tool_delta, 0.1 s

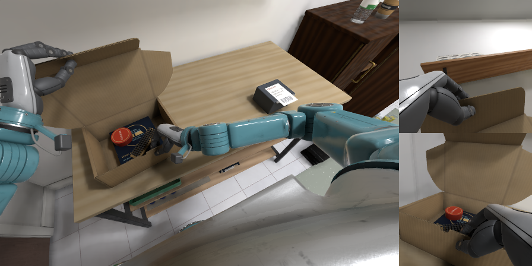R -137 450 236, -54 81 -21, -52 -14 84, 0, tips 15 40 124, 22 53 126, 4 52 125. L -282 195 317, 26 27 93, 21 92 -33, 0, tips 17 -41 123, 21 -55 126, 4 -52 125. Base. Camera 534, 0 83 56, 100 0 0

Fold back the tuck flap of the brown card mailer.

R500500500500500500500t502515494i498489495m500496498 L497522506513500513501t496491496i498517493m500506497 B500500500
